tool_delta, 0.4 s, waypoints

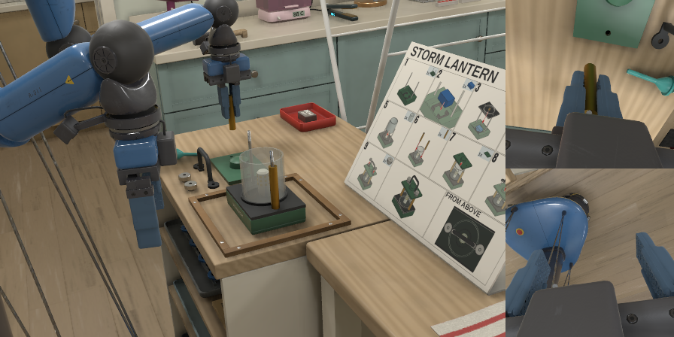R -165 379 721, 1 100 0, 10 -1 -99, 94. L -84 436 1321, 0 100 1, -94 0 -34, 14. Base. Camera 539, -3 40 92, 100 8 0

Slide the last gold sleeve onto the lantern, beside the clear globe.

R500500500 L638523435501501499486 B500500500
